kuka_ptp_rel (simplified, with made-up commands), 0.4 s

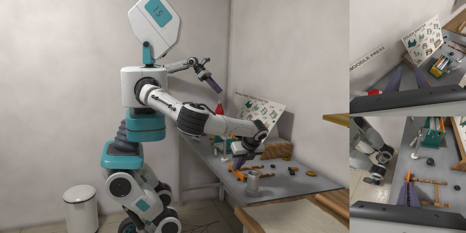R joints 69 70 -86 95 -64 66 -81, 424 -275 42, -5 56 -83, 100 9 0, 5. L joints 105 80 -89 111 -81 59 0, 533 313 293, 60 -37 -71, -52 -85 0, 40. Torso joints 257. Base. Camera 0 -1262 536, 15 96 -24, 99 -15 -1

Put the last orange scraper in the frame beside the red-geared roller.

R: PTP_REL {A1 0.31, A2 0.19, A3 0.18, A4 0.29, A5 0.02, A6 0.36, A7 0.33}
R: GRIP(0.0)
